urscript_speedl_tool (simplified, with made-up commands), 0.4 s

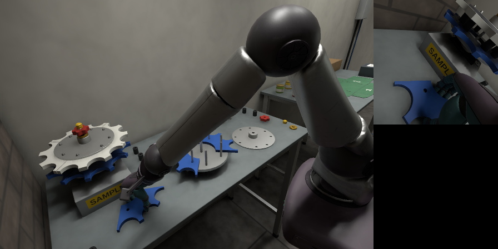R -199 509 429, 0 100 0, -86 0 50, 53, tips 16 13 124, 21 82 125, 4 79 125, -12 81 121, -27 79 109. Base. Camera 1374, -4 48 88, 100 8 0

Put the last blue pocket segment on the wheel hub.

speedl(in_tool([-0.022, -0.037, -0.131, 0.01, -0.01, 0.07]), a=5)
rq_move(154)
set_thumb([0.001, 0.003, 0.000])
set_index([0.000, -0.006, 0.000])
set_middle([0.000, -0.005, -0.001])
set_ring([0.000, 0.000, 0.000])
set_little([0.000, -0.008, 0.000])
set_base([0.000, 0.000, 0.000])
